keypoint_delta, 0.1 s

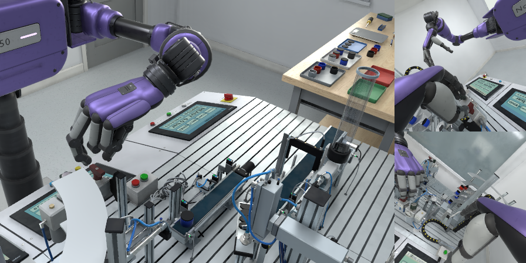R -514 498 574, 0 100 0, 79 0 -61, 168, tips 26 -19 216, 37 182 218, 7 183 219, -22 184 213, -49 181 180. L -220 655 793, -26 95 -16, 81 31 50, 36, tips 26 -50 217, 42 -113 219, 11 -112 219, -17 -72 109, -38 -70 98. Camera 1794, 4 58 81, 100 -7 0

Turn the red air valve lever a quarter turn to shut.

R500499501500501499500501499i500500500r500500500 L502456529502500498509500488t500500500i500500500m500500500r500500504l500500503
